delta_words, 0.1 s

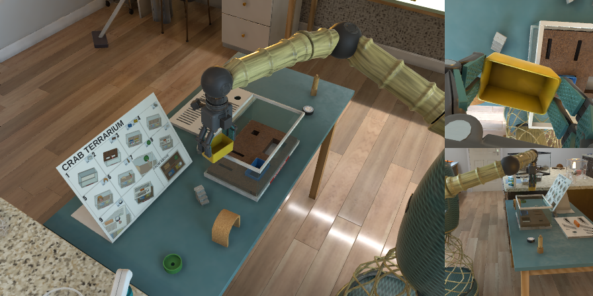R -18 867 890, -1 100 1, 72 0 69, 89. Base. Camera 1102, 0 71 71, 100 0 0

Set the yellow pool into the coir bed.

R right 41 away 36 ccw 5 tipright 1 close 4 B500500500
